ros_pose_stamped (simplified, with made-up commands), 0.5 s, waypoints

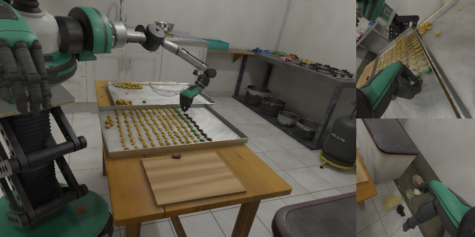R 488 -167 337, 0 0 -100, 100 0 0, 96, tips 15 -12 123, 21 106 124, 4 106 125, -13 107 122, -28 104 102. L 244 643 28, -2 0 -100, 37 93 0, 0, tips 16 -36 124, 16 -56 126, 7 -44 66, -10 -41 59, -22 -41 54. Base. Camera 903 -307 490, -54 74 -41, 76 63 13
right_pose: {position: {x: 0.4882, y: -0.1670, z: 0.3369}, orientation: {x: 0.707, y: 0.707, z: 0.001, w: 0.000}}
right_gripper: {position: 0.0960}
right_thumb: {thumb_x: 0.0149, thumb_y: -0.0120, thumb_z: 0.1231}
right_index: {index_x: 0.0211, index_y: 0.1056, index_z: 0.1242}
right_middle: {middle_x: 0.0039, middle_y: 0.1063, middle_z: 0.1253}
right_ring: {ring_x: -0.0126, ring_y: 0.1067, ring_z: 0.1216}
right_little: {little_x: -0.0281, little_y: 0.1044, little_z: 0.1022}
left_pose: {position: {x: 0.2441, y: 0.6431, z: 0.0283}, orientation: {x: -0.190, y: -0.982, z: -0.001, w: 0.008}}
left_gripper: {position: 0.0000}
left_thumb: {thumb_x: 0.0159, thumb_y: -0.0355, thumb_z: 0.1244}
left_index: {index_x: 0.0161, index_y: -0.0557, index_z: 0.1260}
left_middle: {middle_x: 0.0066, middle_y: -0.0444, middle_z: 0.0662}
left_ring: {ring_x: -0.0103, ring_y: -0.0414, ring_z: 0.0592}
left_little: {little_x: -0.0217, little_y: -0.0410, little_z: 0.0537}
base: {forward: 0.0000, left: 0.0000, turn_left: 0.000}

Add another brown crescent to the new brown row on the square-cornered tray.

right_pose: {position: {x: 0.4879, y: -0.1674, z: 0.3371}, orientation: {x: 0.707, y: 0.707, z: 0.001, w: 0.000}}
left_pose: {position: {x: 0.2442, y: 0.6447, z: 0.0191}, orientation: {x: -0.190, y: -0.982, z: -0.003, w: 0.010}}
left_gripper: {position: 0.0034}
left_thumb: {thumb_x: 0.0158, thumb_y: -0.0327, thumb_z: 0.1247}
left_index: {index_x: 0.0154, index_y: -0.0594, index_z: 0.1260}
left_middle: {middle_x: 0.0066, middle_y: -0.0439, middle_z: 0.0664}
left_ring: {ring_x: -0.0106, ring_y: -0.0417, ring_z: 0.0591}
left_little: {little_x: -0.0211, little_y: -0.0405, little_z: 0.0539}
